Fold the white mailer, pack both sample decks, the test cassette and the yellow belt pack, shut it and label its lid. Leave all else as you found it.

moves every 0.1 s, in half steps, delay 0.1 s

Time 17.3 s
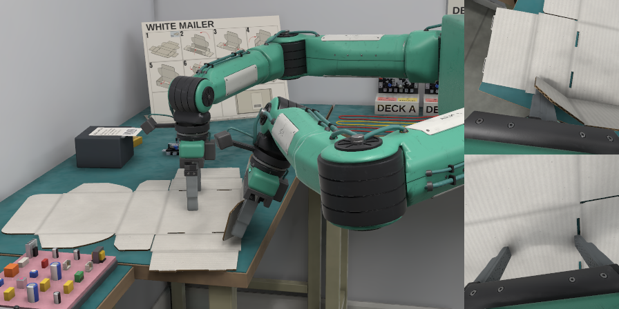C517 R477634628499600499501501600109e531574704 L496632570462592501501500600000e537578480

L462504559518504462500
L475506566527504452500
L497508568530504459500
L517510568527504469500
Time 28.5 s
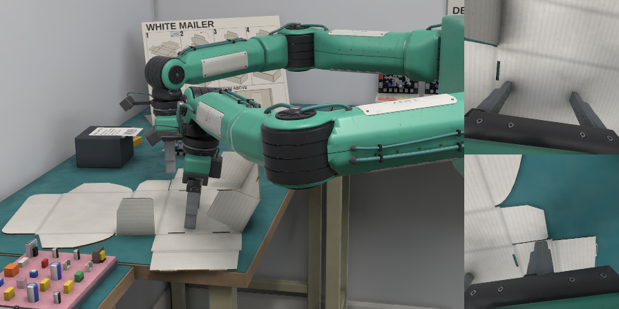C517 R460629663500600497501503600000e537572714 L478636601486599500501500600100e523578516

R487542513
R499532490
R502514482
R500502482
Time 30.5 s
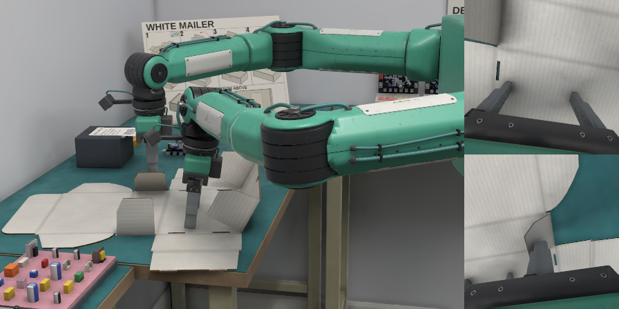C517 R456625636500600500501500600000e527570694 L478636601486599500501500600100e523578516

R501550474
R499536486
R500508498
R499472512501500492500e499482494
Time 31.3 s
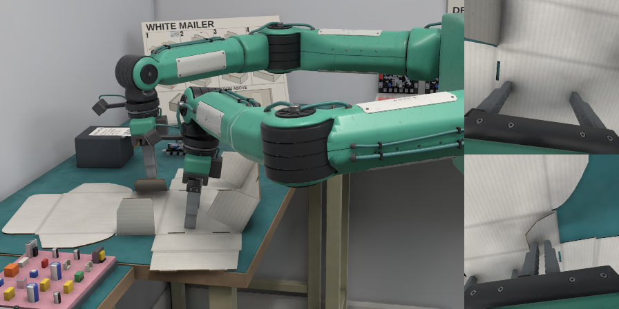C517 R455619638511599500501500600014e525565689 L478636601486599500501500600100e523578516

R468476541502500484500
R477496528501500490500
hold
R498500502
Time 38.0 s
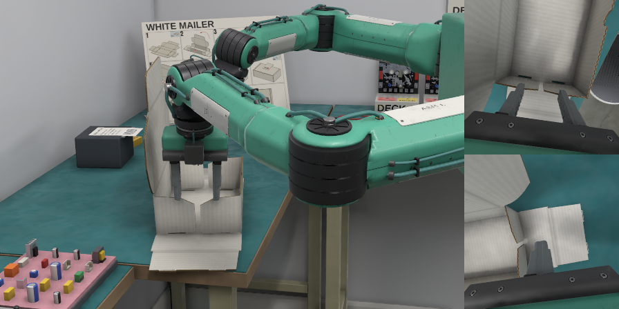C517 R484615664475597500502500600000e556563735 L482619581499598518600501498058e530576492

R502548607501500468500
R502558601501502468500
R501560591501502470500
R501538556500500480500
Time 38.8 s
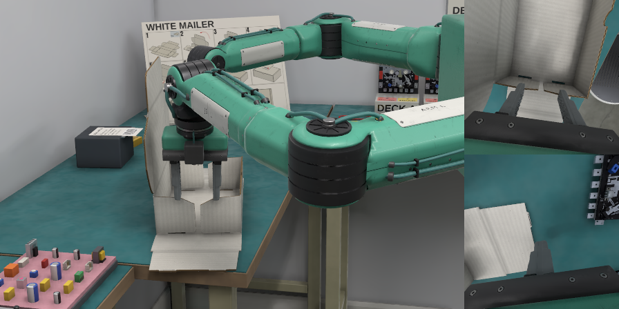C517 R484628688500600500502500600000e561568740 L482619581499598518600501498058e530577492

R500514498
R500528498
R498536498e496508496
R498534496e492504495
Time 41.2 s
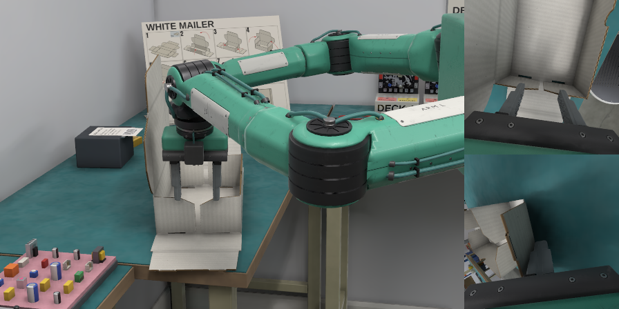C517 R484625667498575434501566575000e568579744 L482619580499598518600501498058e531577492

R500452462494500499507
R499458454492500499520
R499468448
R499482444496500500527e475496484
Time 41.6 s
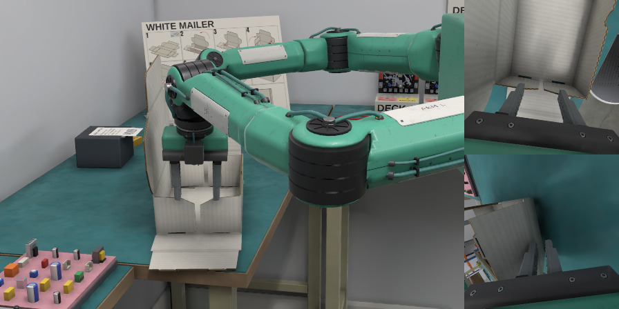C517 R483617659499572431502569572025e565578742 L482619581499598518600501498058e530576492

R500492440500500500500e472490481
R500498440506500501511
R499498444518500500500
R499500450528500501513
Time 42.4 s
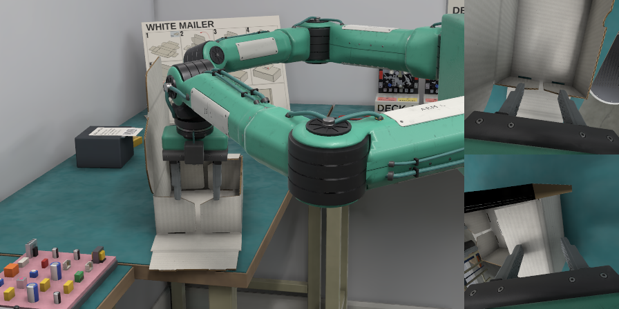C517 R483617640499591458502542591065e549568729 L482619581499598518600501498058e530577492

R499526488532500503500
R498530500525502509495e480482476
R497532508524504518500
R495530508525506531490
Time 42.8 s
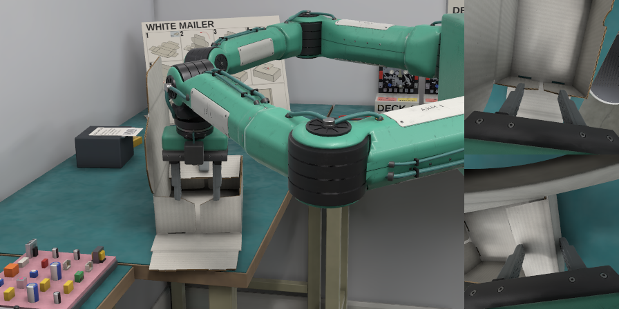C517 R483623639492597477502523597060e544564724 L482619581499598518600501498058e530576492

R493530507526506539500
R491528505524506543492
R491528505524504545500
R493528505520502542493
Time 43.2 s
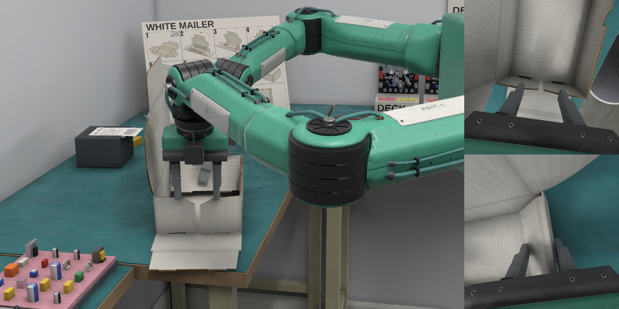C517 R481629640463593496502505600043e544563723 L482619581499598518600501498058e530577492

R497516510512502525500
R497510510503500510488e504502504
R499500514e509494511
R499498514502500500490
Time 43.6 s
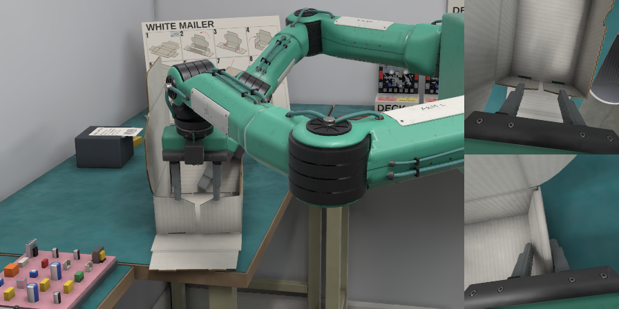C517 R481631642452588500502501600028e545563724 L482619581499598518600501498058e530576492

R499500514504502498490
R499500510504500498490
R499500508504500498490
R499502506504500500491
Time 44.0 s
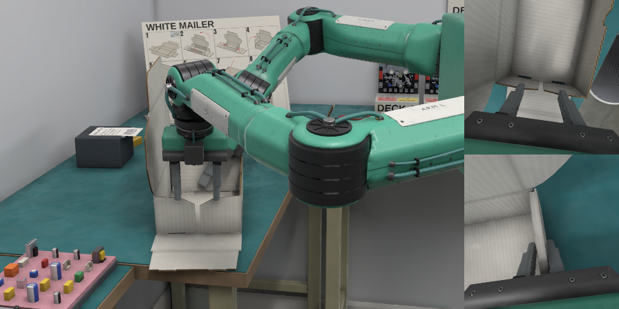C517 R481630644453588500502501600015e546563725 L482619581499598518600501498058e530577492

R500502502504500500492
R500502502504500498493
R500502498504500498495
R500504498502500498497
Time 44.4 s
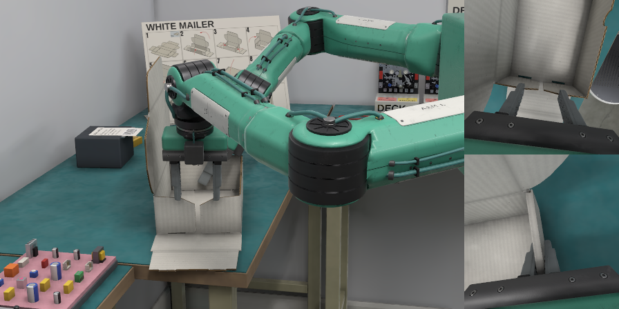C517 R481630645452588501502500600009e546562725 L482619581499598518600501498058e530576492

R500510498
R500520498
R500528498
R500536498
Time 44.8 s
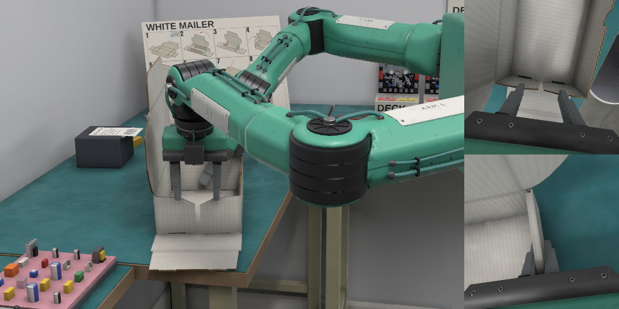C517 R481631645452588501502500600010e546563725 L482619581499598518600501498058e530577492

R500542498
R500544498
R500542498
hold
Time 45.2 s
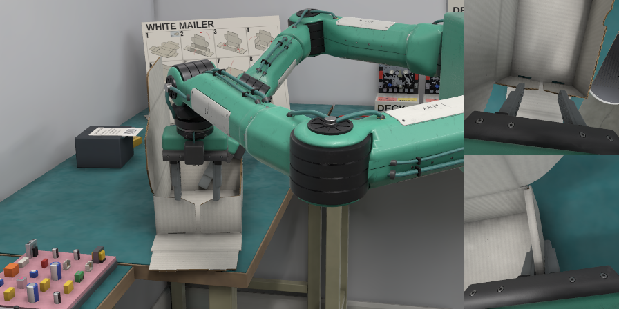C517 R481632645453588501502500600010e545564725 L482619581499598518600501498058e530577493

hold
R498538498
R498538498500500502495 L502522498498500498490
R498532498 L503504488498492496500
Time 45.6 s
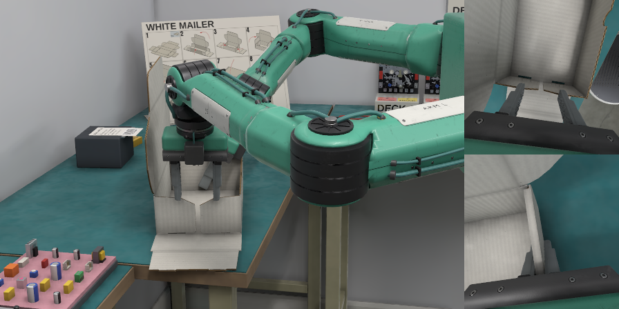C517 R481632645454589501502500600009e545564725 L483619581500598518600501498050e530577493

R498522498 L497474472496478496481
R498516498 L497462451495458493500e513472471
L499472432493438491487e520470458
Re494504495 L502496422491426491500e523486454
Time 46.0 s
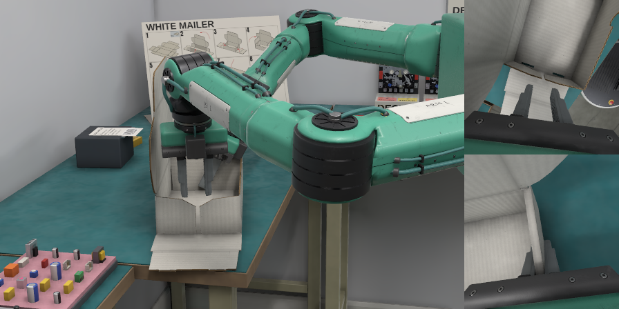C517 R481632645454589501502500600009e546564725 L482615572500599514597496526017e533573487

L500510420491420489495e524498458
L499520424491418491500
L499534426491420493496
L499538428491422493500
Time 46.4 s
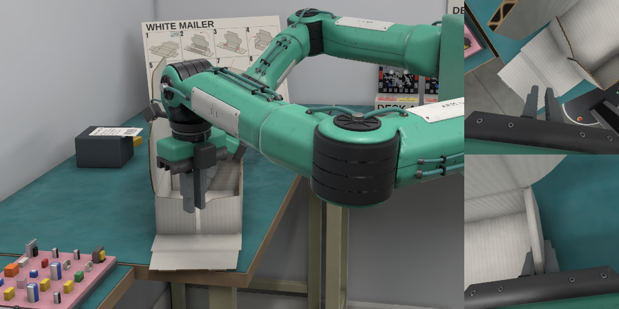C517 R481632645454589501502500600009e546563725 L482618556500600508566495575007e538573478

L499542428492420495493
L499542432492420497500e525514468
L499544432492420497500e523510472
L499532448494440499500
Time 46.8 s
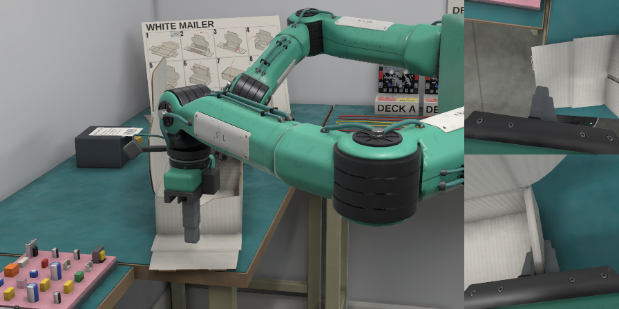C517 R481632645454589501502500600009e545563725 L482627541500600501514499599000e544576471

L500516476496472500500
hold
hold
L500502500
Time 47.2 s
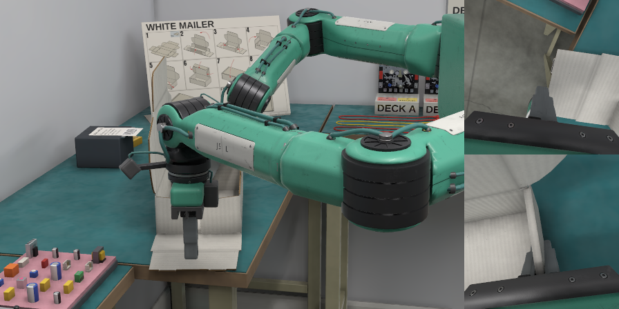C517 R481632645454589501502500600009e545563725 L482629538500600500502500600000e545576470

L500516500
L500530500
L500538500
L500534502
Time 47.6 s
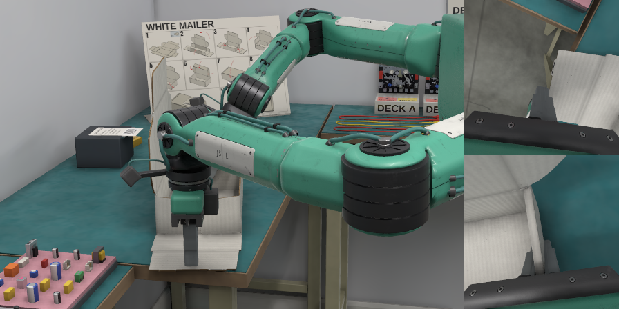C517 R481632645454589501502500600009e546563725 L481634538500600500502500600000e545579470

L501522510
L500506516
L501498514
L501492508
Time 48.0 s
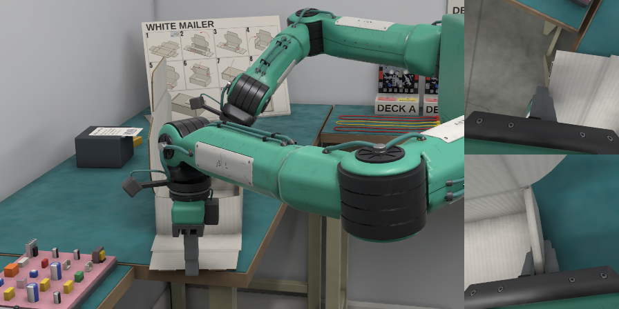C517 R481632645454589501502500600009e546563725 L482637540500600499502501600000e544580471

L501486508
L501478508506500501500
L500466516526500501500
L502458524548502499500e532506465
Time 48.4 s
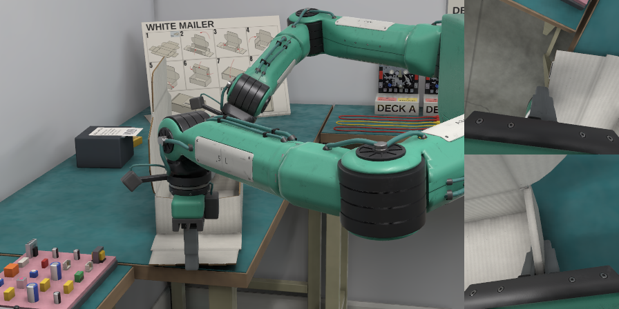C517 R481632645454589501502500600009e546563725 L482632541500599510501490599000e545580470

L501460530560502498500e538522464
L502466536564500498500e537534467
L502476544564500500500e535544475
L501486550560500500500e528548485
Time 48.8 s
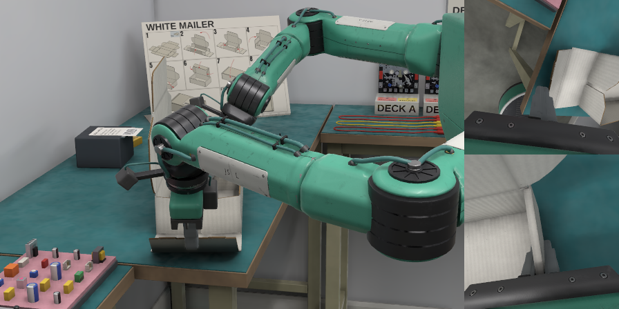C517 R481632645454589501502500600009e546563725 L482625548501586551502449586000e553585463

L502504544544500500500
R498516498 L502526536526500499500
L501540528
L501542528504502500500
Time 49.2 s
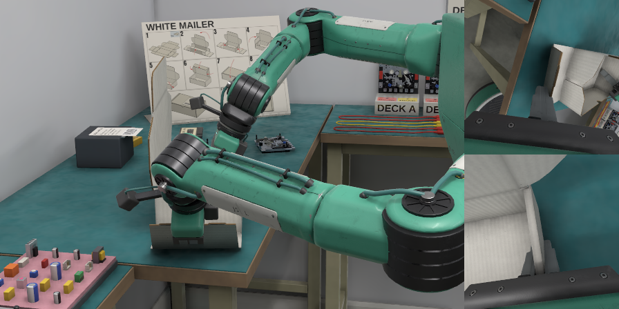C517 R481632645454589501502500600009e546563725 L482629552501576564501436576000e556592462

L503516532502502500500
L499478530504500500500
L500448524506500501500
L503446528506500501514
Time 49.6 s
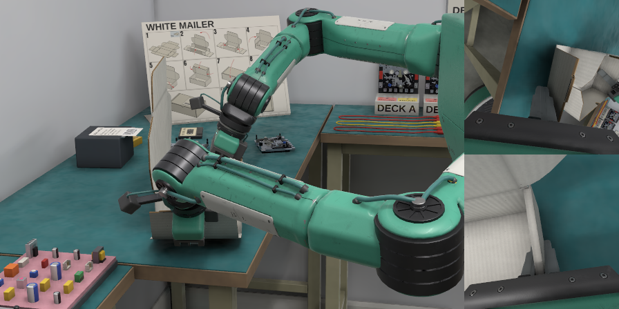C517 R481632644454589501502500600009e546563725 L482625559501574567501433574000e554593464

L502452538506500501507
L502458544508500501525e480490516
L501470548506500499500e478492520
L501480554504500498529e476494524
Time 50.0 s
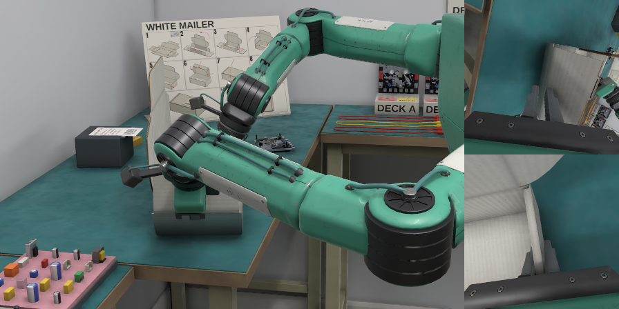C517 R481632644454589501502500600009e546563725 L482618568501572570501430572036e550591467

L502490559500500500500e471498531
L502498559494500501511
L503502555482502500500
L501502548472502499513
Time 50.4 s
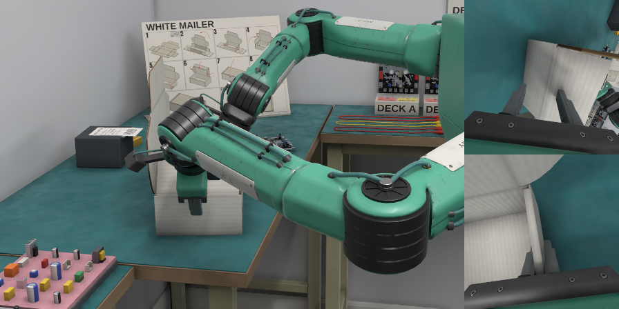C517 R481632644454589501502500600009e546563725 L482617579501575566502434575051e543589474

L500506540462500500500
L501512534456500502500
L501518528456500502500
L500522522462500502500
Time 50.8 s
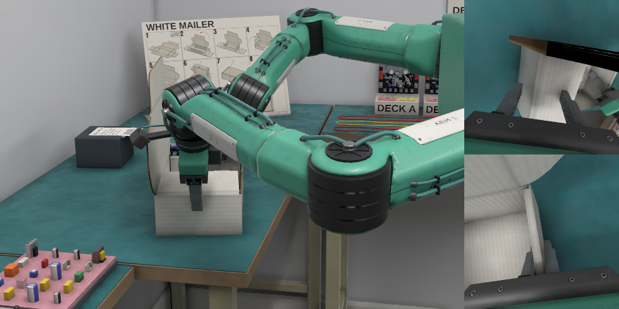C517 R481632644454589501502500600009e545563725 L483619586501591542502458591065e534580486

L499526510470498503500e476472542
L498530498475496508494
L497532492476496520500
L495532489475494532488
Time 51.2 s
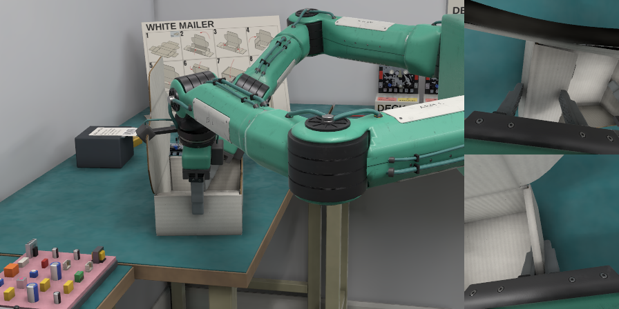C517 R481632644454589501502500600009e545563725 L482625587493597523502477597059e530575493

L493528489476494540500
L493530493478494542491
L493530491478496544493
L493530493482498542494
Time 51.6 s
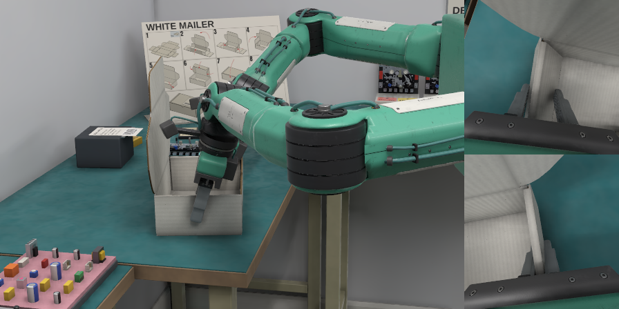C517 R481632644454589501502500600009e545563725 L481630585464593506502495600043e529573494

L495520489489498527500
L497506486497500510486e503494494
L498500484e505494488
L500498484498500500490
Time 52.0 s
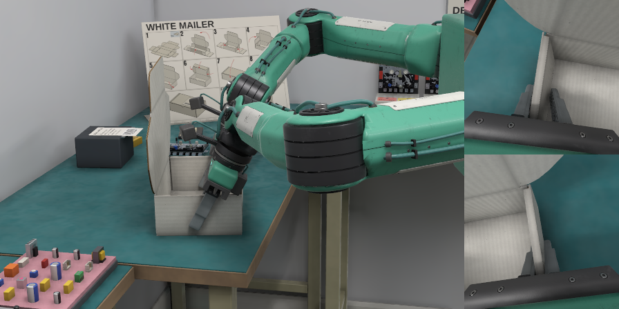C517 R481632644454589501502500600009e545563725 L480632583453588502502499600027e530572493

L500498484498500500490
L499500488498500500490
L499500492498500500490
L499500494498500500492
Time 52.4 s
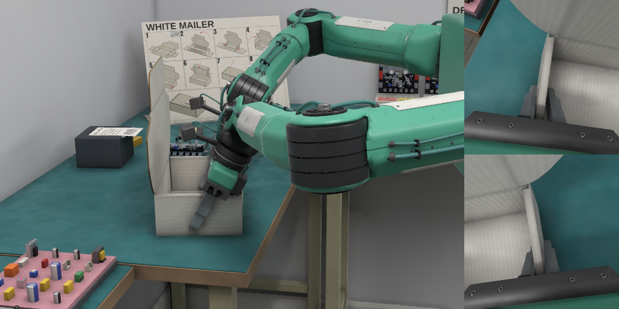C517 R481632644454589501502500600009e545563725 L480632582453588502502499600015e530573492

L498500496496500500493
L498502498498500500494
L498502500500500500497
L500510500
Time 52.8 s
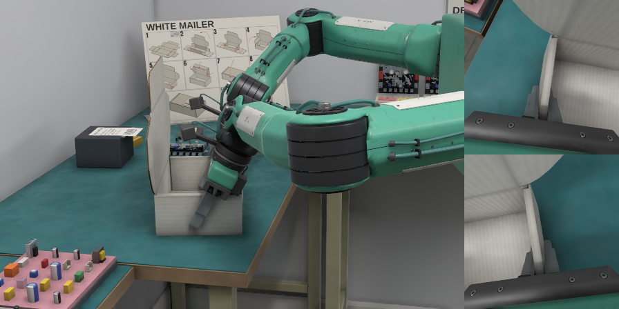C517 R481632644454589501502500600009e545563725 L480632581453588500501500600009e530572492

L500518500500502498500
L500528500
L500536500
L500540500
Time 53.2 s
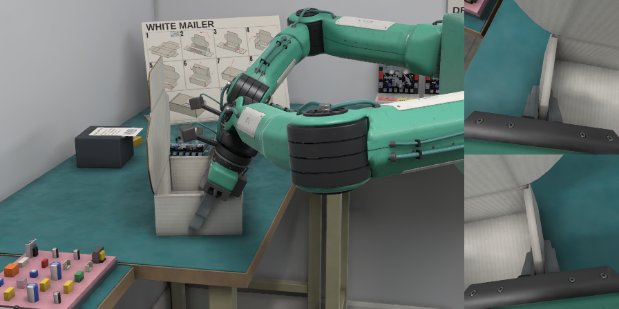C517 R481632644454589501502500600009e545563725 L480633581452588500501500600010e530573492

L500542500
L500542500
hold
hold
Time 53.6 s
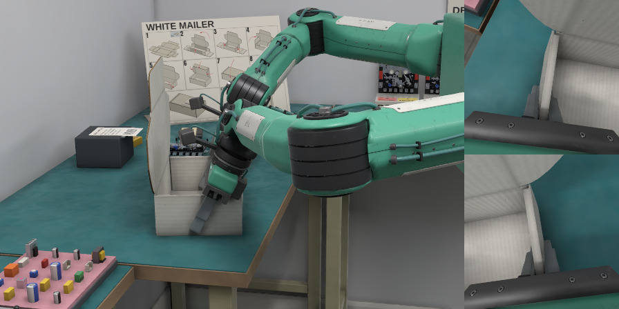C517 R481632644454589501502500600009e545563725 L480634581454589500501500600010e530574492

hold
R496504500500500502525 L498526500500502502509
R498488500500500500500 L498514500500502502525
R510452503501500488500 L496500500e500496500
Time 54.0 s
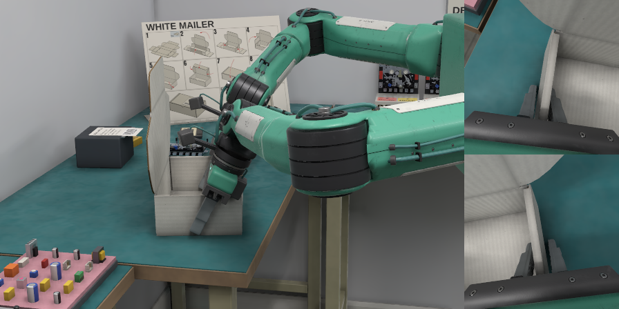C517 R481631644456590501502500600034e545563725 L481634581455590500502501600034e530574493

R526418505501500474500 L498484498502502504500e500484500
R534396505499500466500 L512450497501500490500
R537402516500500464511 L531416495501500474500
R539436550501498472500e530472527 L535396493499500466500
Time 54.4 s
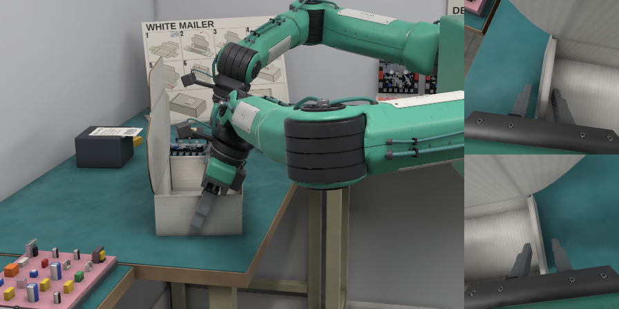C517 R487612647477597501502500600045e547554726 L483623581466594501502500600034e530568492

R544482589502496484511e557496558 L536404483500500464511
R547504611501494490500e575514574 L538430445499500470500
R547508613501492490511e580522570 L542460400500500478517
R548506609503494490500e582522564 L545476374502498484500
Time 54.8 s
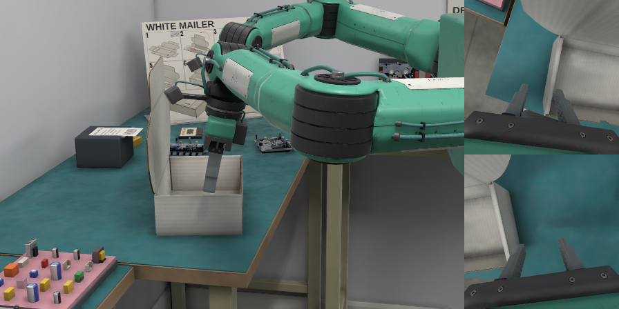C517 R496613667484599500497500600067e562555739 L490611570483599500502500600057e535561484

R548506609503494490510e583518556 L545480368501498486512
R547508611501494492500e589516553 L545480370500498484500
R547508615501492492511 L545480370500498484511
R547508613501492490500 L543478372500500484500
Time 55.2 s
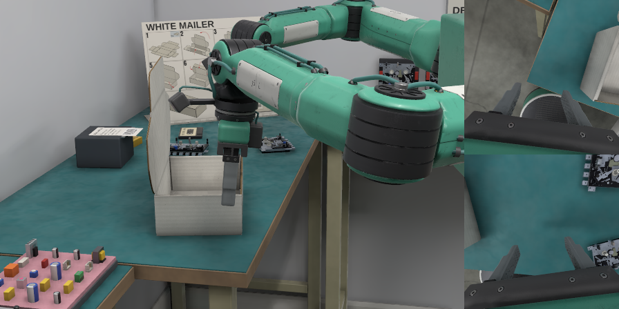C517 R505614690489599500492499600088e582559751 L499607543493600500500500600080e551562464

R545508611501494490511 L540480379499500486500
R545508611501494490500 L528488420499500490500
R545508611503494490511 L513494469
R545508613503494492500 L502498496
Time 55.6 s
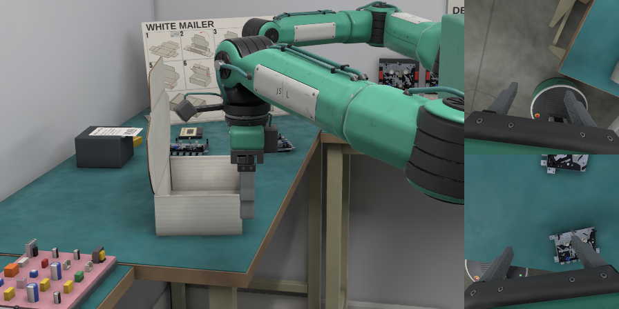C517 R516617717497600500487499599110e599565757 L504604527500600500500500600080e561562454

R544508607501494492500
R530502565501496494500
R512500523
hold
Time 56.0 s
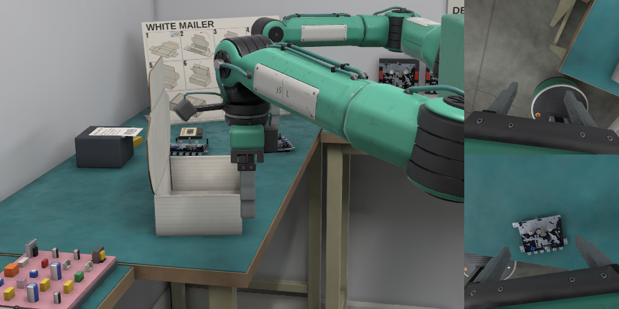C517 R521617728500600500484500599110e608568759 L504604527500600500500500600080e561562454

hold
R502498498
hold
R504496498 L504498498
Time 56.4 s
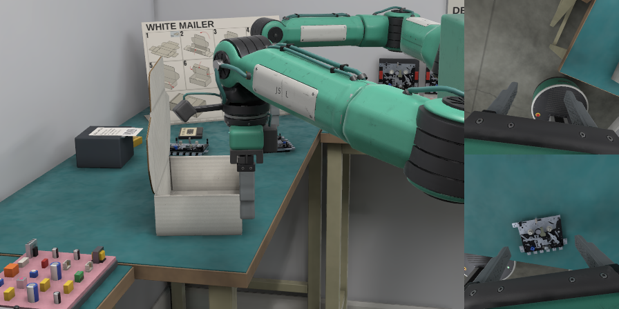C517 R521618728500600500484500599110e608568759 L504604527500600500500500600080e561562454

hold
R502496498 L504498498
hold
hold
hold
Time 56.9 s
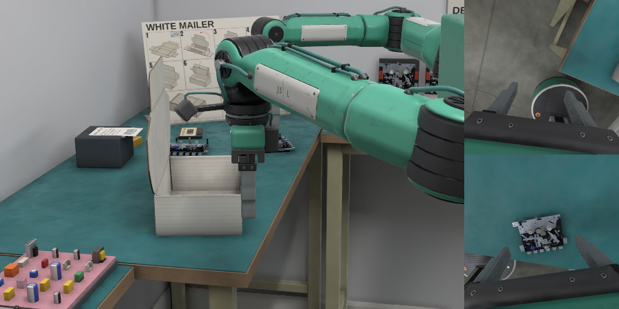C517 R521617728500600500484500599110e608568759 L504604527500600500500500600080e562562454

R502542498
R504584496
R504590496
R504562498500500502475
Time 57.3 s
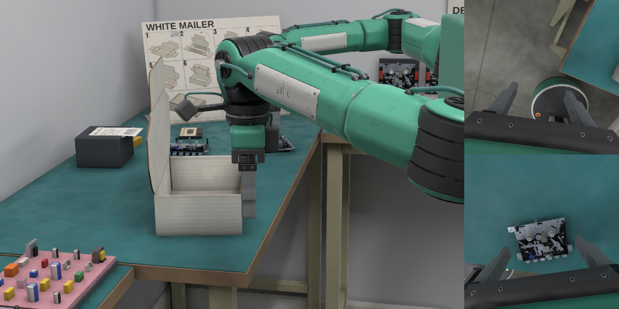C517 R521630728500600500484500599110e608569759 L504604527500600500500500600080e562562454

R502532498
hold
R502504498
hold
hold
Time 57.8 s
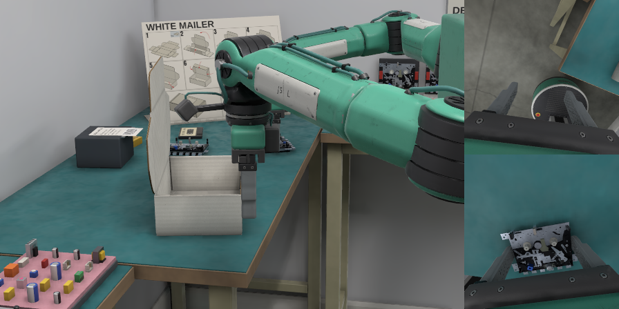C517 R521634728499600500484499599096e608569759 L504604526500600500500500600080e561562454

R502498498
R501470494
R495438485500498500500
R480428456500484500500e465480493
R467440426500468500500e437474488
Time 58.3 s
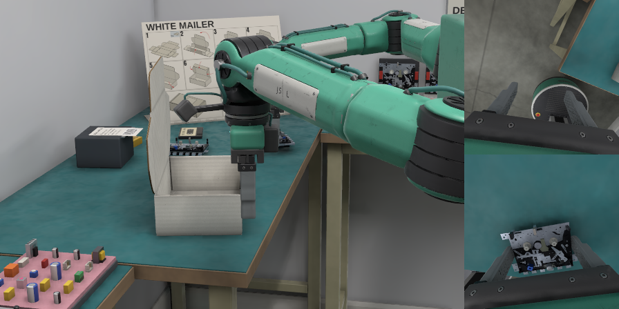C517 R520627726499600500483500599096e606568758 L504604527500600500500500600080e562562454

R457456403500460500500e417470482
R454468395500458500500e408472475
R454472393500458500500e405470469
R452472393500458502500
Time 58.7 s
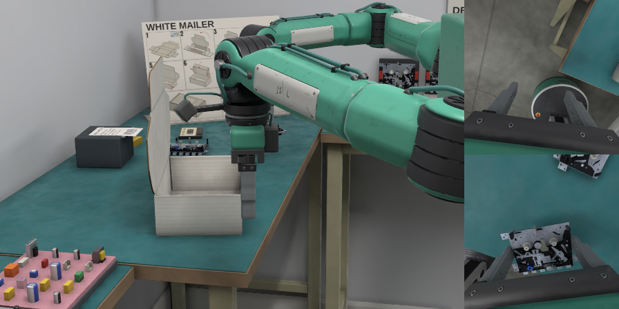C517 R511618706499600500456499590096e588562754 L504604527500600500500500600080e562562454

R452472395500458502500
R454472395500458502500
R454472393500458502500
R454474393500458502500e412472439
